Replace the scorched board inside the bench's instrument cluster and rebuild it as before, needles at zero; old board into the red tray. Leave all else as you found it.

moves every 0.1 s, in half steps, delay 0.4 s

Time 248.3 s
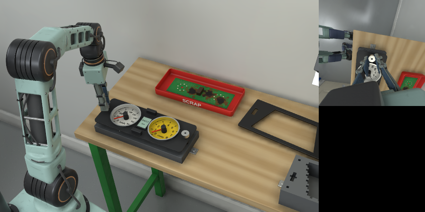C544 R427774537500600500520500598022e412664460

R500502502500606500500
R500502502502606500500
R500502502500604498500
R500502502500604498500
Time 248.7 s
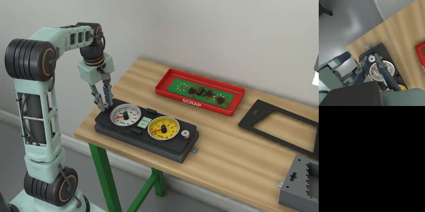C544 R427774537500600500583500556022e411664461

R500502502500606498500
R500502502500604498500
R500502502500604498500
R500502502500604498500
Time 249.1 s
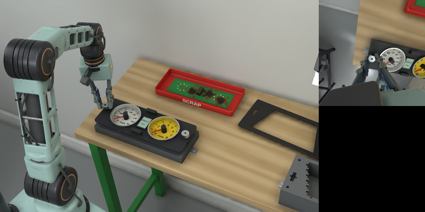C544 R427774537500600500598500479022e411664461

R500502502500604498500
R500502502500606498500
R500502502500606498500
R500502502500604498500
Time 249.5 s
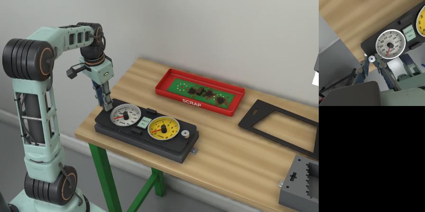C544 R427774537499600500561500421022e410664461

R500502502500604498500
R500502502500604500500
R500502502500604500500
R500502502500604498500
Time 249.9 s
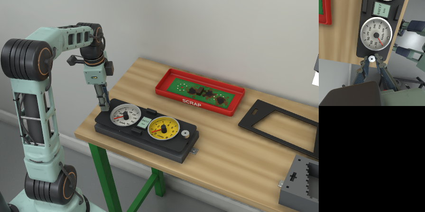C544 R427774537500600500487500401022e409663461

R500502502500600498500
R500502502500566500500
R500502502500528500514
R500502502500510500500
